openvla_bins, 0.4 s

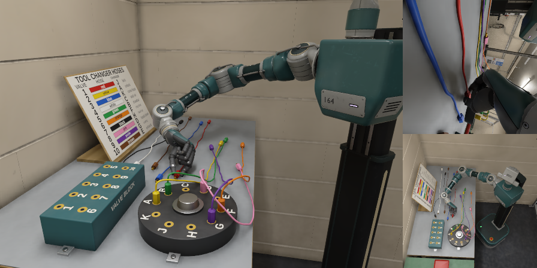R -73 118 873, -20 80 -57, 98 13 -16, 1, tips 15 36 124, 15 61 126, 7 44 71, -10 40 63, -21 39 56. Base. Camera 404, 1 -95 -32

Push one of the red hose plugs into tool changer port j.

128 115 121 129 131 128 0 128 128 128 128 128 128 128 128 126 128 128 126 128 128 126 128 128 128
